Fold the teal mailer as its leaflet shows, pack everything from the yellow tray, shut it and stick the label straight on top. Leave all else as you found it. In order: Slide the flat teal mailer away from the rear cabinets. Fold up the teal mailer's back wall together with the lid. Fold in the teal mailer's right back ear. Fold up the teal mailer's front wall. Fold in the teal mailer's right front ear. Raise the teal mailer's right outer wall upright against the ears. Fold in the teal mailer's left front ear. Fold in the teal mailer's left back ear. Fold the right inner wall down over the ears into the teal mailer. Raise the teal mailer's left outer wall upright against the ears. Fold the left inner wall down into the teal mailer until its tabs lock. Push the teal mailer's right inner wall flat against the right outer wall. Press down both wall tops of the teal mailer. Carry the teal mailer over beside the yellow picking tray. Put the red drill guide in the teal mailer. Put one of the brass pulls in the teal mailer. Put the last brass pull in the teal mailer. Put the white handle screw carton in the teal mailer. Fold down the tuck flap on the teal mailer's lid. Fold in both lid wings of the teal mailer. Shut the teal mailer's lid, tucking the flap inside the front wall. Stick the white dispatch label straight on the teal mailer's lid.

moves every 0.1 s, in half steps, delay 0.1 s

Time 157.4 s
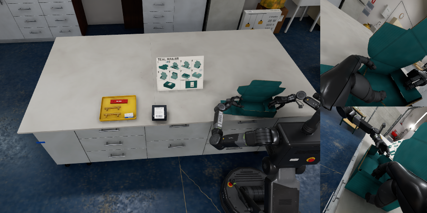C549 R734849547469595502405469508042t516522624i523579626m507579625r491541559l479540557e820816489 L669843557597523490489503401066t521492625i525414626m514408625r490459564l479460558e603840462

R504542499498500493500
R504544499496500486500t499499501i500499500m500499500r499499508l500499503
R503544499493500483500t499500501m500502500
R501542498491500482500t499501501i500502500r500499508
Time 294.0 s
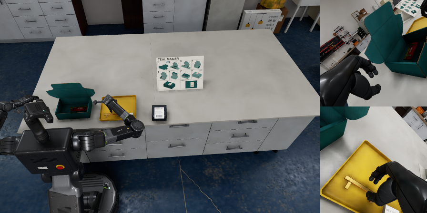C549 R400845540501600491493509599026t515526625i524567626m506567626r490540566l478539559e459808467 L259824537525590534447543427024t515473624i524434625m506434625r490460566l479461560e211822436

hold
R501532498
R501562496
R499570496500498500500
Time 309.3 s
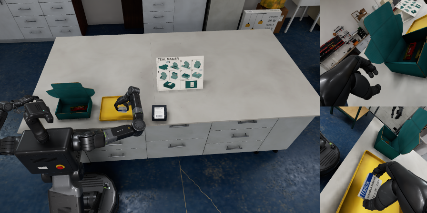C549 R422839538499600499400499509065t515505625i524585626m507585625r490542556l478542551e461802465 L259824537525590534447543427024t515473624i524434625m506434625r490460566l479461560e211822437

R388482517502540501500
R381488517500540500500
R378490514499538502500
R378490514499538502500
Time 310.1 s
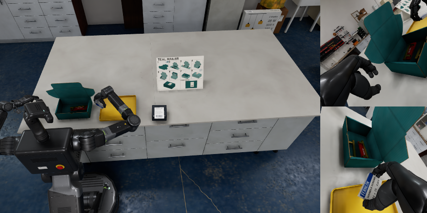C549 R377833545500600501418499558065t515505625i524585626m507585625r490542556l478542551e450806479 L259824537525590534447543427024t515473624i524434625m506434625r490460566l479461560e211822437

R400498498500542500500
R401498496500542500500
R401500494502542501500e421510551
R403500495502544501500e411508550
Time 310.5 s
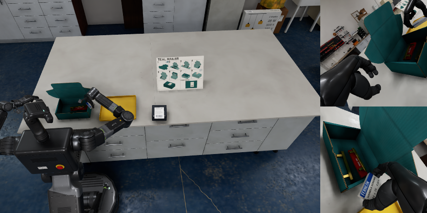C549 R357833545500600501437499578065t515505625i524585626m507585625r490542556l478542551e437809489 L259824537525590534447543427024t515473624i524434625m506434625r490460566l479461560e211822437

R403500497502544501500e403506547
R403500497499544502500
R405500495500542500500
R405500495500542500500
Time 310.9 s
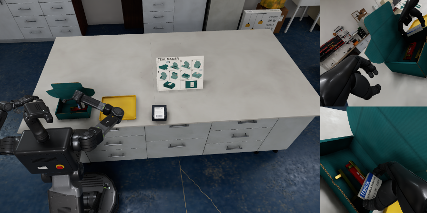C549 R337834545500600501463499593065t515505625i524585626m507585625r490542556l478542551e418811499 L259824537525590534447543427024t515473624i524434625m506434625r490460566l479461560e211822437

R403502495502540501500
R403508497502536501500
R399526502500524500500
R405544508e403502495
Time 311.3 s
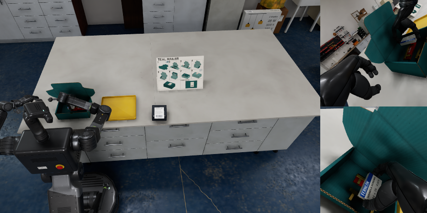C549 R318835545500600501489499599065t515505625i524585626m507585625r490542556l478542551e395811503 L258824537525590534447543427024t515473624i524434625m506434625r490460566l479461560e211822437

R432574510e439516487
R463590510
R486588504
R492568500
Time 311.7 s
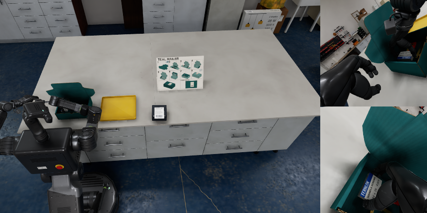C549 R303848547501600501494499600065t515505625i524585626m507585625r490542556l478542551e380814501 L258824537525590534447543427024t515473624i524434625m506434625r490460566l479461560e211822437

R497542497
R501522498
R503508499
hold
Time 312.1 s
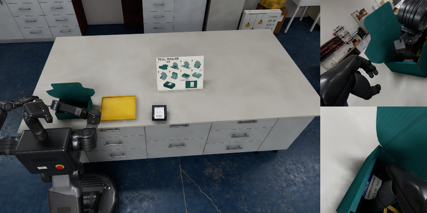C549 R301858547501600501493499600065t515505625i524585626m507585625r490542556l478542551e379818499 L259824537525590534447543427024t515473624i524434625m506434625r490460566l479461560e211822437

hold
Rt500506500i500498500m500497500
Rt499500500i500499500m500499500
Rt500499500i500501500m500501500
Rt500498500i500502500m500502500
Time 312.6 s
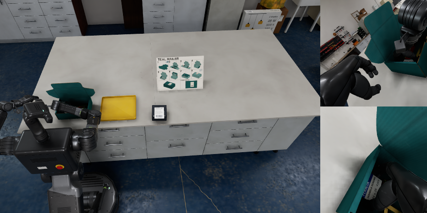C549 R301858547500600501494499600067t515504625i524586626m507585625r490542556l478542551e379818499 L259824537525590534447543427024t515473624i524434625m506434625r490460566l479461560e211822437

Rt500498500i500503500m500503500
Rt500497500i500503500m500503500
Rt501496500i500504500m500504500
Rt501496500m500504500
Rt501496500m500504500
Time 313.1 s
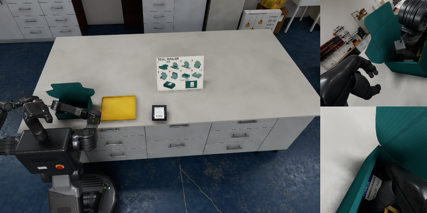C549 R301858547500600501493499600073t515502625i524590626m507589625r490542556l478542551e379818499 L259824537525590534447543427024t515473624i524434625m506434625r490460566l479461560e211822437

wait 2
R501498496
R502490494
R502478494
R504460495i500501500m500501500r500498510l501497509 L502494501497494495500
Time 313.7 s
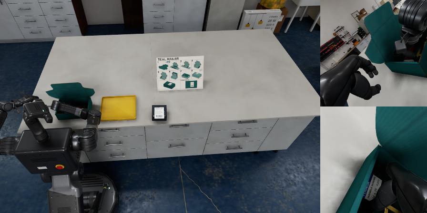C549 R301858546500600501493499600079t515498625i524591626m507593625r490542556l478542551e379819499 L259824537525590534447543427024t515473624i524434625m506434625r490460566l479461560e211822437

R505444491t500505501i500499500m500498500r500498509l501497508 L500488506493488481500
R506426487t499502500r500499508l501498507e502466515 L500482513491482470500
R509410486t499506500i500493500m500492501l500500502e500458519 L500482515488478465500
R514402490505498504500t500509499i500489499m500488500e511460518 L500482513487478467500
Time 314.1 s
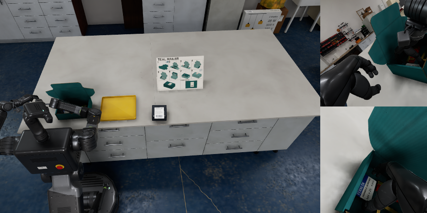C549 R302849545500600501493499600076t515500625i524591626m507592625r490540565l479539559e380815501 L258823539533589533457545422024t515473624i524434625m506434625r490460566l479461560e212823437

R524404491513498511500t500510500i500489500m500488500e531472516 L500482513487478467500
R534408492520496517500t500510500i500489500m500488500 L500482513489480467500
R538410493522496517500t500511500i500488500m500488500 L502484513488480465500
R538410493522494517500t500510500i500488500m500488500 L502484513488478465500
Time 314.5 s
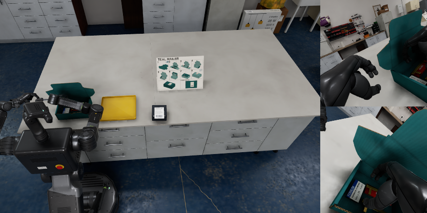C549 R305830544494599509492491599053t515511625i524578625m507578625r490540566l479539560e386809504 L259819541548582531480545413024t515473624i524434625m506434625r490460566l479461560e213825438

R535410494524494518500t500510500i500494500m500494500 L500482513488478465500
R535410494523496520500t500510500i500495500m500495500 L500484513489478467500
R535412494521496519500t500502499m500497499e545480504 L501484511489480467500
R536412492522496517500t500506498i499494499m500494498r500500498l500500498e545478504 L503484511489480467500
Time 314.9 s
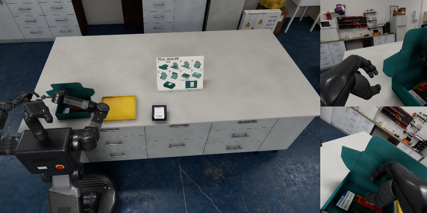C549 R312812543481595524491474596030t515523625i524568625m507567626r490540566l479539560e395806505 L259816544562572533503540408024t515473624i524434625m506434625r490460566l479461560e215828438

R538410493522494517500t500503500i500499500m500499500r500500501l501500500e544478501 L503482511487478467500
R536412492522494517500t500504500i500499500m500499500r500500501e540484498 L505488516487478467500
R537412495523496520500t500499501i500502500m500502501l500500501e539484497 L510492522488478465500
R528418511518498516500t500501500i500501500e527480500 L516498528488480465500
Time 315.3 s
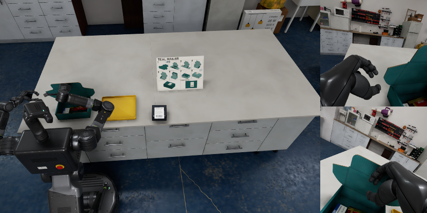C549 R318795543469588537492459591021t515528624i524564625m507564625r490540566l479539559e404802505 L260813547572559537524529407024t515473624i524434625m506434625r490460566l479461560e218830439

R514428542510498509500e511470505 L521500534487478467500
R500450559 L522500536487478467500
R495480555 L522502536488478465500
R498498533 L520502529491482470500
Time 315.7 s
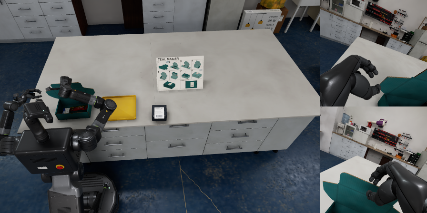C549 R321781549463582543494451587022t515528624i524565625m507565625r490540566l478539560e407797506 L263813554578545543542513410024t515473624i524434625m506434625r490460566l479461560e224835444

R502500513 L517500520494486479500
L512498510497492489500
hold
L502496501
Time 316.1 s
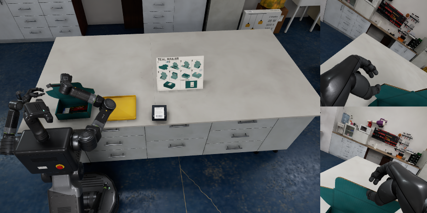C549 R320781554463582543494452587022t515528624i524565625m507565625r490540566l478539560e406797506 L266813559580535549552501415024t515473624i524434625m506434625r490460566l479461560e230840448

hold
hold
hold
R503498499 L503498497
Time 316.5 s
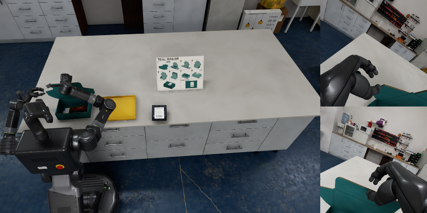C549 R320781554463582543494451587022t515528624i524565625m507565625r490540566l478539560e406797506 L266813560580534549552500415024t515473624i524434625m506434625r490460566l479461560e231840449

L504498495
L506496495
hold
hold
hold
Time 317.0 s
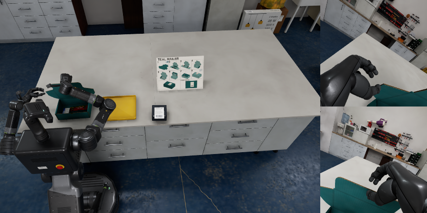C549 R320781554463582543494451587022t515528624i524565625m507565625r490540566l478539560e406797506 L267813559580534549552501415024t515473624i524434625m506434625r490460566l479461560e231840448

R505518506 L500500492498496499500
R505538512t500502500i500498500m500497500 L499502489498494499500
R504548514t500504500i500496500m500495500 L501502490
R501538511i500496500m500495500
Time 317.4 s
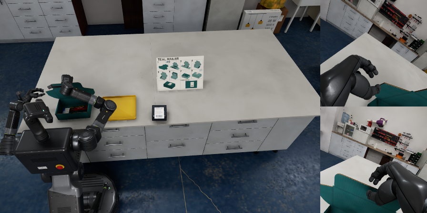C549 R321786556463582543494451587020t516529624i524564625m507563625r490540566l478539560e407800505 L266814558579534551554500416024t515473624i524434625m506434625r490460566l479461560e231841448

R501522504t499504500i500495500m500495500
R502508501t499504500i500495500m500495500
Ri500495500m500495500
Rt500504500i500495500m500495500
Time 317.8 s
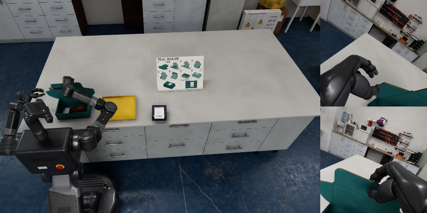C549 R320790557463582543494451587008t515534624i524558625m507557625r490540566l478539560e408803504 L266814558579534551554500416024t515473624i524434625m506434625r490460566l479461560e231841447

Rt500504500i500495500m500495500
R503496503t500504500i500495500m500496500
R502496521502500501500t500504500i500496500
R499496544504498499500t502514495i498493497m499493496r500500499l501500499
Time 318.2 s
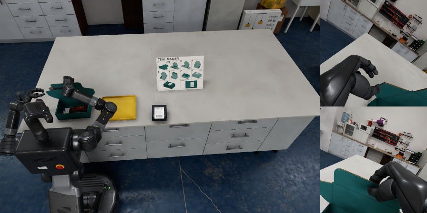C549 R321790558463582543494451587001t515537625i524553626m507552626r490540566l478539560e408803504 L266814558579534551554500416024t515473624i524434625m506434625r490460566l479461560e231841447

R497498558506496500500t504529486i496487493m498487491r500500497l501500497e497492503
R497500558508496500500t505538477i495480489m498481487
R501504532518498502500t505536478m497482488r500500497l501500497
R501508503530500503500t504536479i496478489m496481488r500500497l501500497
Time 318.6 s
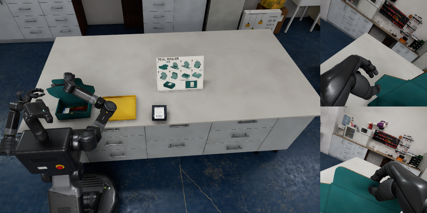C549 R320789568462580546492448585000t516541623i522554625m507552625r490540563l479539557e407802505 L266814558579534551554500416024t515473624i524434625m506434625r490460566l479461560e231841447

R505510483541500504500t504535480
R505512476542500505500r500500497l500500498
R505512478542500505500r500500497l500500498
R505514478542500505500e517554472
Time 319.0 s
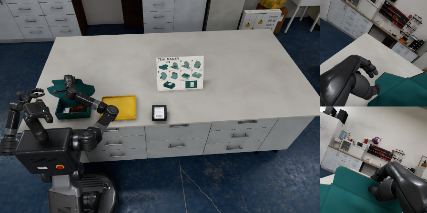C549 R320790566460565564493428569000t516541623i523554625m506551625r490540560l479539554e411810502 L266813558579534551554500416024t515473624i524434625m506434625r490460566l479461560e231841447

R505514478542500505500e516554469
R503516476544500506500r500501498l500501499e513558466
R504520474544500506500
R505524472545500504500
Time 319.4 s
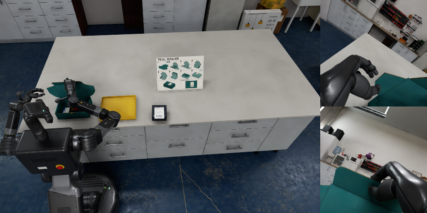C549 R320792562458544579496412547000t516541623i523554625m506551625r490540558l479540552e413820496 L266814558579534551554500416024t515473624i524434625m506434625r490460566l479461560e231841447

R505532472541500504500
R506540475535500503500t503535480m498481489r499501499l500501499
R504548480527500502500
R504554489520500502500e503536465 L502498501
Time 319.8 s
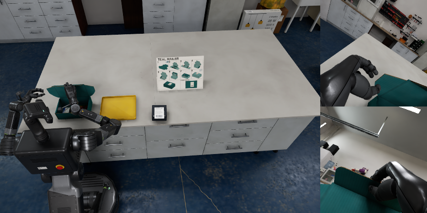C549 R321796557458522588498403523000t516542623i523554626m506552625r490541557l479541552e414832488 L266813558579534551554500416024t515473624i524434625m506434625r490460566l479461560e231841447

R503558499512500502500t503533481m498479487r500502499l500501499e501526475
R503556505506500500500t502526487i497483492m498484490r500501499l500501500
R503552511503500499500t501510496i499495498m500494497r500499500l500500501
R503548518502500501500t501501499i501503500m500500501r500499501l500499501
